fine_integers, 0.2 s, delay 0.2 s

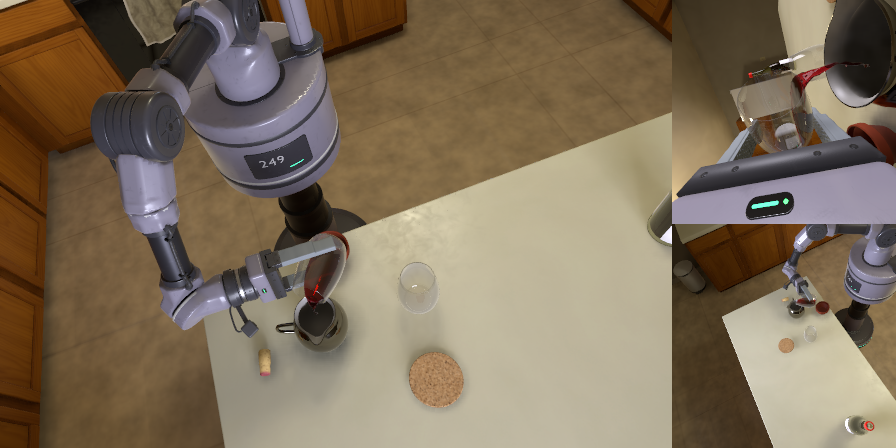R 474 33 169, 0 100 -9, -2 -9 -100, 82. Camera 880 49 918, -53 2 -85, 30 94 -17
47443,3343,16927,-16641,139,150,8239

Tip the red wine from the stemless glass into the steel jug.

47916,2984,17489,-15745,986,1112,6594
